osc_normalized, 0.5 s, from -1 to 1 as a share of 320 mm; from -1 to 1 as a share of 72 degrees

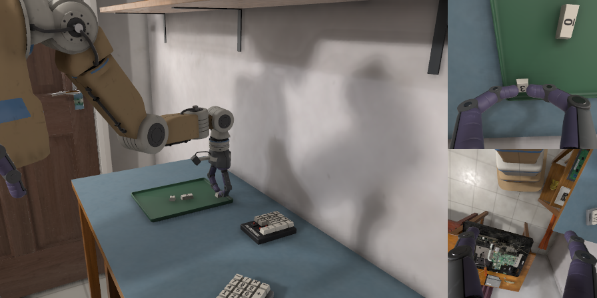R 282 26 336, 0 0 -100, 0 100 0, 126, tips 0 -74 146, 0 74 147. L -29 715 23, 0 1 -100, -97 26 0, 10, tips 0 13 130, 0 -13 130. Base. Camera 740 -11 514, -68 66 -31, 69 72 0

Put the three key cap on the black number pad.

[0.002, -0.001, 0.000, 0.000, 0.000, 0.000, -1.00, 0.000, 0.000, 0.000, 0.000, 0.000, 0.000, 0.364, -0.070, 0.076, -0.001, -0.001, -0.007, 1.00, 0.000, -0.006, -0.002, 0.000, 0.011, -0.006, 0.000, 0.000, 0.000]
